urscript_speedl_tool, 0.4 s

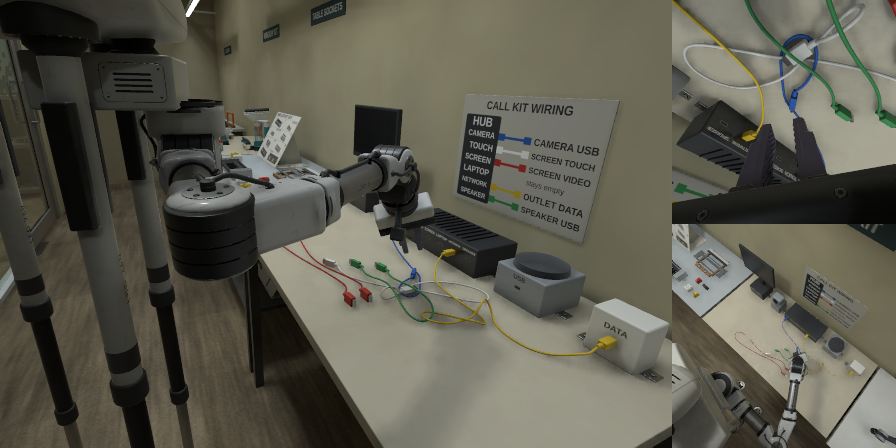R 170 319 755, 32 85 41, -95 31 8, 19. Base. Camera 425, 1 34 94, 100 -2 0

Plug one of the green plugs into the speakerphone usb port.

speedl(in_tool([-0.055, 0.056, 0.026, -0.13, -0.21, -0.65]), a=5)
rq_move(210)
set_base([0.000, 0.000, 0.000])
